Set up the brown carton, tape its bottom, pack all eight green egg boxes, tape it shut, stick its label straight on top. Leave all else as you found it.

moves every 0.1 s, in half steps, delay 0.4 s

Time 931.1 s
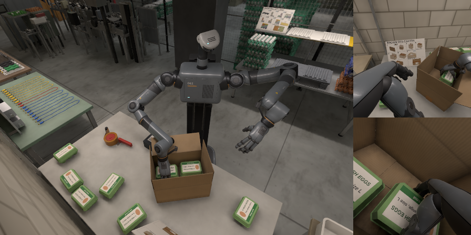C543 R477773402497597525512525404090t517489622i528596625m506596625r483596621e424700487 L579689403457583534543486589096t517513622i529395624m506393625r482393621e658639485

Rt500499500i500501500m500501500r500501500
Ri500502500m500502500r500502500
Rt500501500m500502500r500502500
Rt501501500i500501500m500503500r500503500
Rt501497499i500505500m500509500r499506500
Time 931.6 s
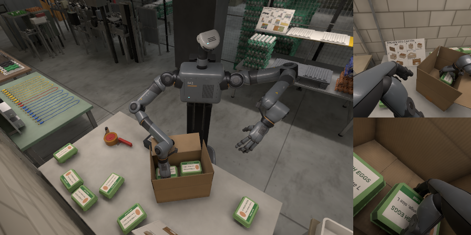C543 R477777402497597525512525404094t517486621i528596625m506596625r483597622e426702487 L579689403457583534543486589096t517513622i529395624m506393625r482393621e658639485

Rt500494497i501512496m500512498r499510498
Rt500496498m500509498r499509498
Rt500501500i501506498
Rt500504501
Rt500504501
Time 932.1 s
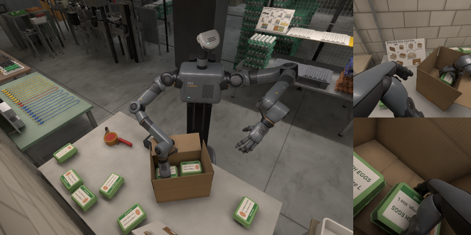C543 R477777403497597525512525404096t517481620i529604624m506606625r482605621e426702487 L579689403457583534543486589096t517513622i529395624m506393625r482393621e658639485

hold
hold
R498494496504500501500
R494478491514500501500
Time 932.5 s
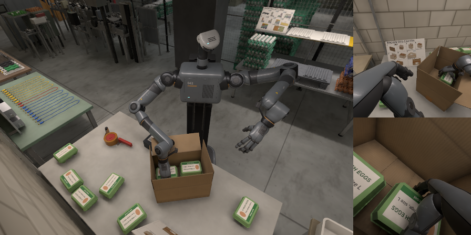C543 R477777403497597525512525404096t517483620i529610622m506610623r482610620e426702487 L579689403457583534543486589096t517513622i529395624m506393625r482393621e658639485

R495464486524500501500
R496460485529500502500
R497466488525500504500
R498480493513500502500
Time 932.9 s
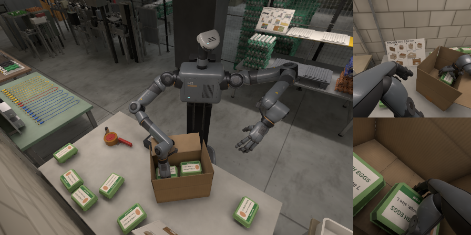C543 R477776402496596527512528405096t517484620i529610622m506610623r482610620e426702486 L579689403457583534543486589096t517513622i529395624m506393625r482393621e658639485

R499494502504500501500t500502502i499494503m500495502r500495502
R499500512t500507504i499489503m500489502r501490502
R497502518t500510503i499487502m500488501r501488501
R497504518t500512502i500496500m500495500r500495500
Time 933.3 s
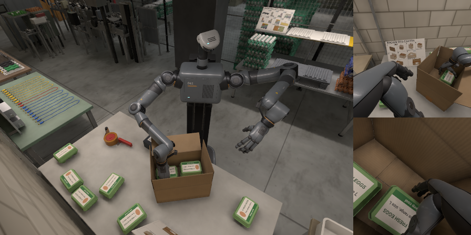C543 R476768400495590544511545411096t517484620i529610622m506610623r482610619e428697477 L579689403457583534543486589096t517513622i529395624m506393625r482393621e658639485

R497506518i500503499m500496500r500496500
R498504519t500507501i500500501m500498500r500497500
R500504517t500508501i500495501m500496500r501494500
hold
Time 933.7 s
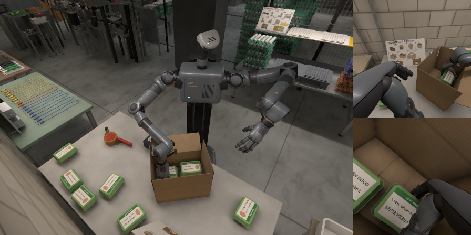C543 R475768402495589545511545412091t517491623i528598626m506599625r483599621e428697478 L579689403457583534543486589096t517513622i529395624m506393625r482393621e658639485

R501490498r500497500
R501466486t499495499i500499499r500502500
R502444474
R503438472
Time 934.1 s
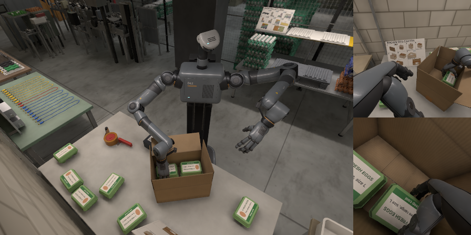C543 R475769406495589545511545411079t517501624i528597626m506597625r483595621e426697481 L579689403457583534543486589096t517513622i529395624m506393625r482393621e658639485

R507434475498500499500t500494500i500504500m500504500r500504500
R516424482494500498500t500491499i501508500m500509500r499507500e494472485
R522416487491500496500t500486497i501513497m500514498r499514498e490470490
R524414491491500496500t500484494i502515493m500516495r499515496
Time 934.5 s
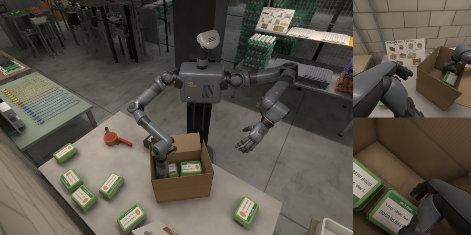C543 R475761402495589545511545411080t517499623i528595625m506596625r483595621e426695479 L579689403457583534543486589096t517513622i529395624m506393625r482393621e658639485

R524414491491500496500t500484493i502517491m500515493r498516492
R526414489488502496500i501510494m500510494
R524416491488502496500
R524414491491500496500r500502499
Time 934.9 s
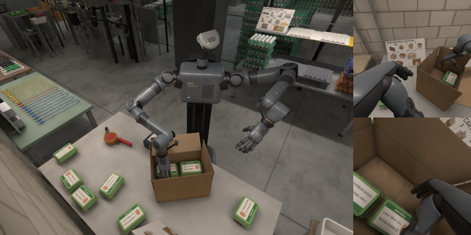C543 R479745398497591540512541409096t517487622i529606623m506607624r482606620e425690476 L579689403457583534543486589096t517513622i529395624m506393625r482393621e658639485

R520428493494500495500
R511462496
R504490498498500499500
hold
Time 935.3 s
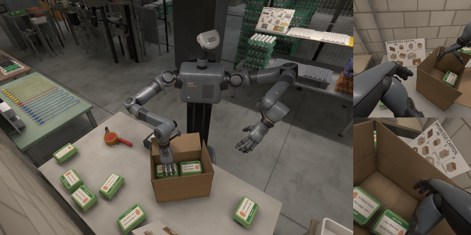C543 R484726396500595532512532406096t516474616i530618616m506619617r481619613e424685474 L579689403457583534543486589096t517513622i529395624m506393625r482393621e658639485

hold
hold
hold
hold
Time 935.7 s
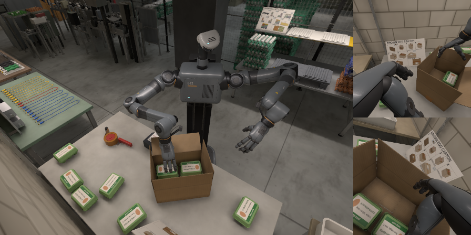C543 R487718395501595530513529405096t516474616i530618616m506619617r481619613e424683472 L579689403457583534543486589096t517513622i529395624m506393625r482393621e658639485

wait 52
R500474500
R500446500499500502500
R499418502
R500402503
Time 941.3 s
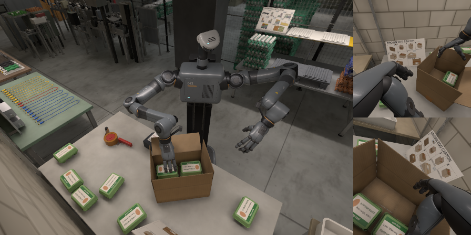C543 R487719395502595530513529405096t516474616i530618616m506619617r481619613e424683472 L579689403457583534543486589096t517513622i529395624m506393625r482393621e658639485

R500410500e502456481
R500434500503500500500e505468484
R500464500e504486491
R500490500e502496497
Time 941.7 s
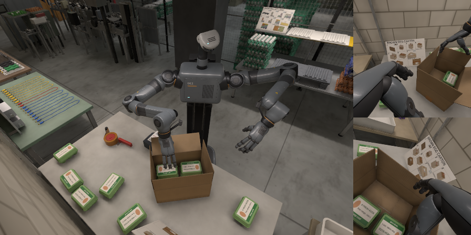C543 R487705395501596529512529405096t516474616i530618616m506619617r481619613e424679470 L579689403457583534543486589096t517513622i529395624m506393625r482393621e658639485

Re500500500
hold
hold
hold
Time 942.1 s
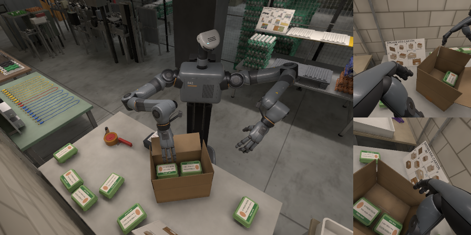C543 R487693395501595530513530405096t516474616i530618616m506619617r481619613e425672467 L579689403457583534543486589096t517513622i529395624m506393625r482393621e658639485

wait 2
B500500501
B500500506
B500500513
B500500521
L504500501 B500500528
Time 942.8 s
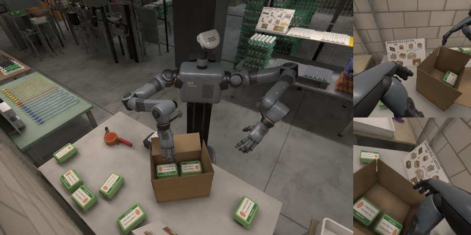C543 R487694395501595530513530405096t516474616i530618616m506619617r481619613e425672467 L579689403457583534543486589096t517513622i529395624m506393625r482393621e658639485

R503498500 B500500535
R503498500 B500500542
R503500500 B500500547
B500500552
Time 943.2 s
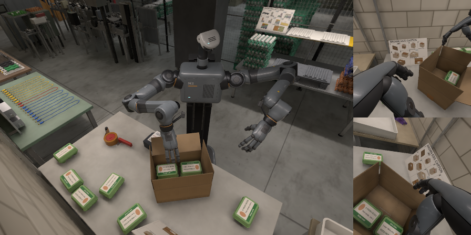C543 R492694393500595530517530406096t516474616i530618616m506619617r481619613e427672463 L584689405455583533540486591096t517513622i529395624m506393625r482393621e659639489

B500500558
L502500501 B500500564
B500500568
B500500572
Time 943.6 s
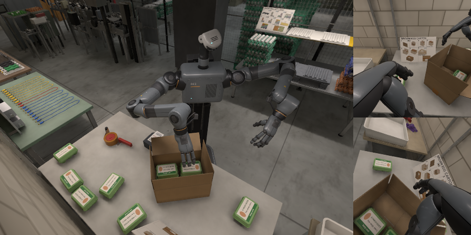C543 R510694388496595530529530409096t516474616i530618616m506619617r481619613e436672450 L600689412452583526527486595096t517513622i529395624m506393625r482393621e663639504

R502500501 L500500503 B500500576
B500500579
B500500581
B500500583
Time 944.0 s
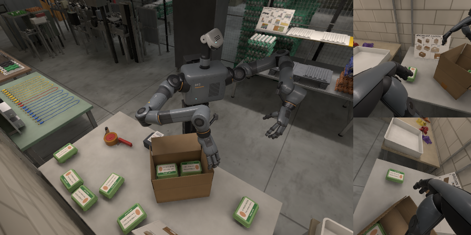C543 R538694385490595529546530416096t516474616i530618616m506619617r481619613e452672433 L621689427447583517508486599096t517513622i529395624m506393625r482393621e665639528

B500500585
B500500585
R500498503 B500500585
B500500585
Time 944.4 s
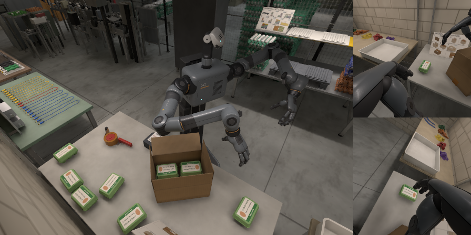C543 R572694389484595525564530429096t516474616i530618616m506619617r481619613e477672415 L643689449445583504485486598096t517513622i529395624m506393625r482393621e661639558

B500500584
B500500581
R498500499 B500500579
B500500576
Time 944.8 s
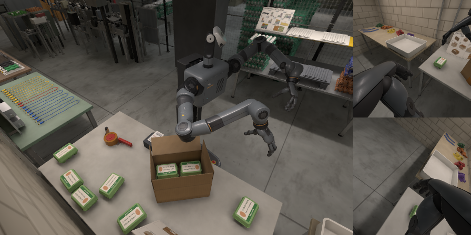C543 R606694403478595520580530448096t516474616i530618616m506619617r481619613e507672403 L659689479446583490461486591096t517513622i529395624m506393625r482393621e650639588

B500500572
B500500568
B500500563
B500500558
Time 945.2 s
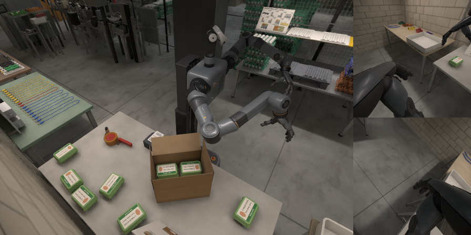C543 R634694423473595514590530469096t516474616i530618616m506619617r481619613e538672400 L668689510450583477440486579096t517513622i529395624m506393625r482393621e632639613

R498500499 B500500552
L500498497 B500500546
B500500540
B500500533
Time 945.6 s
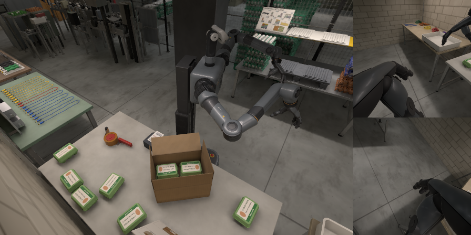C543 R653694444471595509595530488096t516474616i530618616m506619617r481619613e565672402 L668689536456583467425486565096t517513622i529395624m506393625r482393621e612639631

R498500499 B500500527
L500500497 B500500520
R498500496 B500500513
L500500497 B501500505
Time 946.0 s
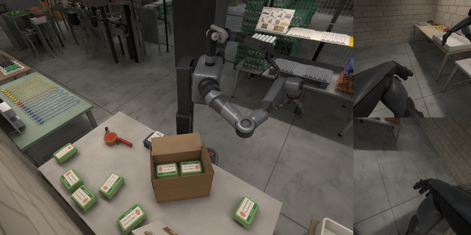C543 R663694460470595505595530500096t516474616i530618616m506619617r481619613e582672408 L666689553460583461417486554096t517513622i529395624m506393625r482393621e596639640

B505500499
B515500494
B527499489
R510504497 B539499484
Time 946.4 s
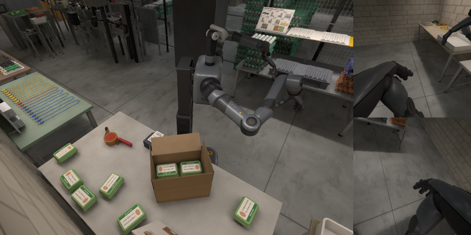C543 R666694467470595503595530506096t516474616i530618616m506619617r481619613e590672411 L665689560463583459414486550096t517513622i529395624m506393625r482393621e589639644

B548499481
B555499480
R502502497 B560498477
B562498476
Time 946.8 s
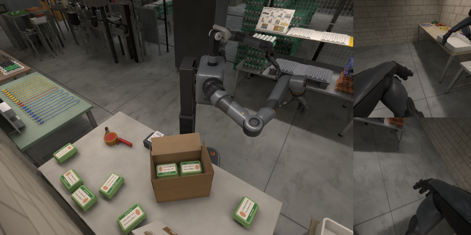C543 R671693462471596504596529503096t516474616i530618616m506619617r481619613e594672408 L672688555462584460416486552096t517513622i529395624m506393625r482393621e597639642

B561498477
B557499480
L498500499 B551499482
R498498503 L496498502 B543499485
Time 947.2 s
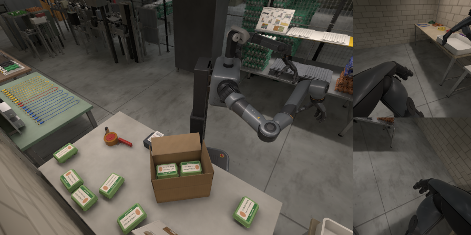C543 R692694448470595506595530497096t516474616i530618616m506619617r481619613e609672400 L699689540459583463419486557096t517513622i529395624m506393625r482393621e627639633

B533499487
B520500493
B508500498
hold
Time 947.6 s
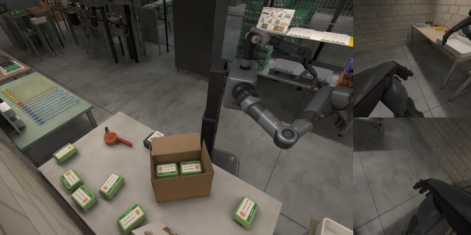C543 R711694432471595508595530491096t516474616i530618616m506619617r481619613e624672390 L723689524456583466423485562096t517513622i529395624m506393625r482393621e658639621

hold
hold
hold
hold
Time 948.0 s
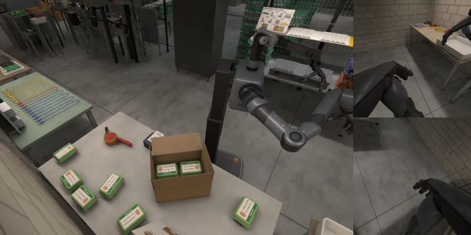C543 R716694428471595509595530489096t516474616i530618616m506619617r481619613e631672386 L731689520456583467424485564096t517513622i529395624m506393625r482393621e670639616

B500500500
hold
hold
hold
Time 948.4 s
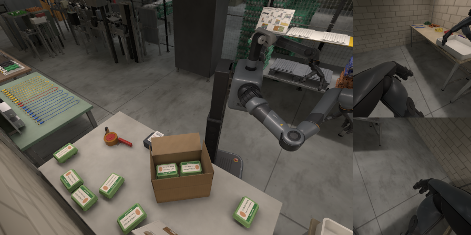C543 R715694428471595508595530489096t516474616i530618616m506619617r481619613e631672386 L730689520456583466424486564096t517513622i529395624m506393625r482393621e669639616

hold
hold
R482508484498502499500t500498499i500502498m500502499r500502499
R460514467500506497500t500496497i500504496m500504497r500504497
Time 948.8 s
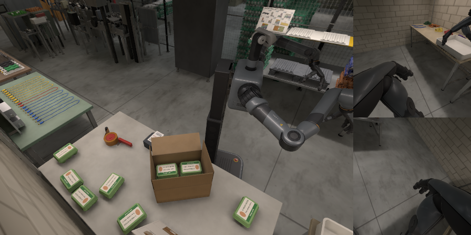C543 R715694428471595508595530489096t516474616i530618616m506619617r481619613e631672386 L729689520456583466424486564096t517513622i529395624m506393625r482393621e669639616

R444516445499508494500t500496498
R437518424499510494500i500503498
R438516413499510494500
R443512409499510494500
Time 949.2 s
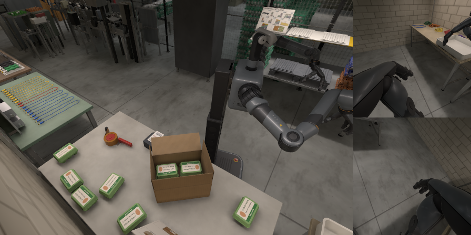C543 R713695426472596508595529488096t516473615i531619615m506620616r481620613e629673385 L730689520456583466424486564096t517513622i529395624m506393625r482393621e669639616

R446508409496510495500t500499499
R448506410496512495500
R450506417498510496500
R451508423498508496500
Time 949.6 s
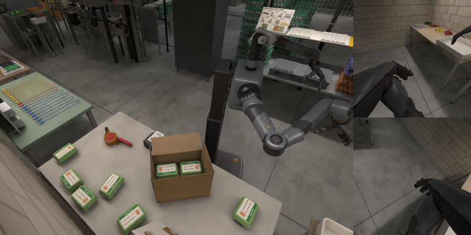C543 R700698409477597510595524481096t516470614i531623612m506623614r480623610e608671379 L730689520456583466424486564096t517513622i529395624m506393625r482393621e669639616

R455508433498508496500e438452516
R456508442500506497500e445472516
R451512443500506497500e448514516
R443516437498508496500
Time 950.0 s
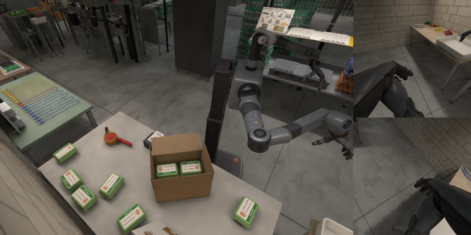C543 R690700390482598510594520473096t516469613i531623612m506623614r480623610e588663379 L730689520456583466424486564096t517513622i529395624m506393625r482393621e669639616

R430518430498510496500
R422522428498510496500
R415528433498510496500e442558537
R412530441497510498500
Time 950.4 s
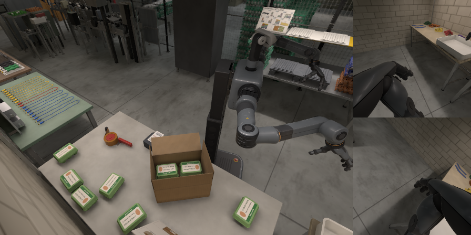C543 R680702377486599510593516469096t516470613i531623612m506623614r480623610e575659382 L730689520456583466424486564096t517513622i529395624m506393625r482393621e669640616

R411534448498508499500
R411538452500508497500
R410540457500508497500
R407540460500508497500
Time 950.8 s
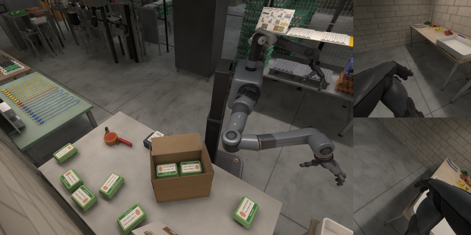C543 R663707361491599510592512461096t516470613i531623612m506623614r480623610e562675388 L730688520456583466424486564096t517513622i529395624m506393625r482393621e669640616

R407542464498508496500
R407544470497508498500
R407544474498508499500
R407546477500508497500e466514555
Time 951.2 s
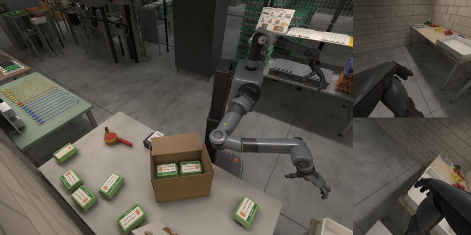C543 R644715351495599510589509456096t516470613i531623612m506623614r480623610e550685399 L730689520456583466424486564096t517513622i529395624m506393625r482393621e669639616

R407550480498508496500e469512554
R408552483498508496500
R408554486500508497500
R408556488499508494500
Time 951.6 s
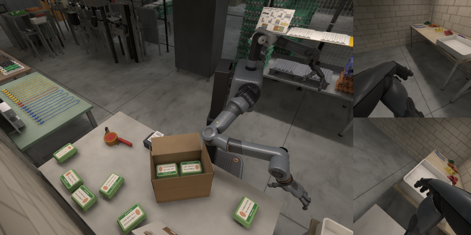C543 R621726344499600508586505450096t516470613i531623612m506623614r480623610e539692414 L730689520456583466424486564096t517513622i529395624m506393625r482393621e669639616

R412562491499510494500
R418564493499512494500
R438558496499512494500
R460548500498510496500
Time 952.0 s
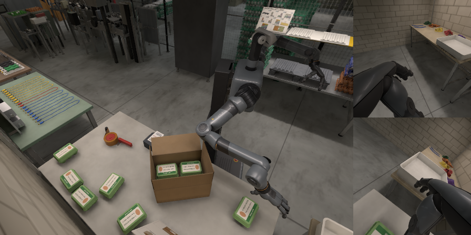C543 R603736340503600507584502445096t516470613i531623612m506623614r480623610e535694423 L730689520456583466424486564096t517513622i529395624m506393625r482393621e669639616

R482528501497506498500
hold
hold
hold
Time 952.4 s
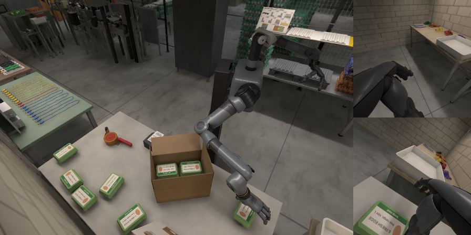C543 R588749339508599506579497438096t516470613i531623612m506623614r480623610e534699432 L730689520456583466424486564096t517513622i529395624m506393625r482393621e669639616

hold
R500502500
hold
hold
hold
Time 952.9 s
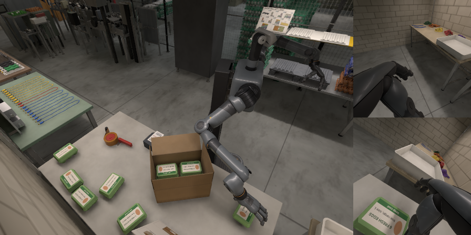C543 R587751339509599505578496437096t516470613i531623612m506623614r480623610e534700434 L730689520456583466424486564096t517513622i529395624m506393625r482393621e669639616

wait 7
L500496500
Re501490498 L500488500e500488500
Re504482498 L500478500e500478500
R500502500e507480498 L500472500e500470500
Re508480499 L500470500e500468500
